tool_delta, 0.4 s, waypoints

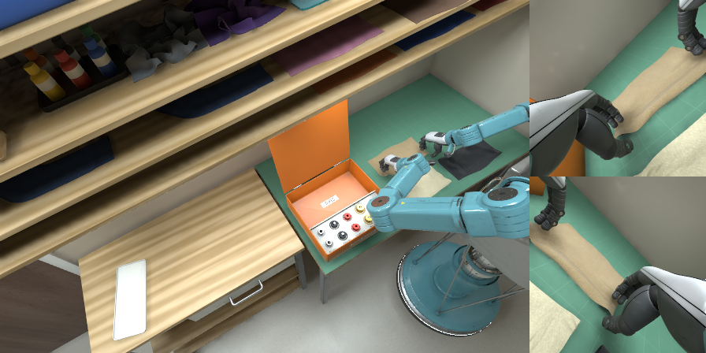R 550 1147 813, 0 100 0, -51 0 86, 35, tips 15 22 124, 21 72 126, 4 72 126. L 368 1147 718, 0 100 1, 47 1 -88, 35, tips 15 -22 124, 21 -71 125, 4 -72 125. Base. Camera 1178, -13 83 55, 99 16 0

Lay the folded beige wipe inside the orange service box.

R501499514500500500499i500499500m500500500 L501501514500500500499t500499500i500500500m500500500 B500500500
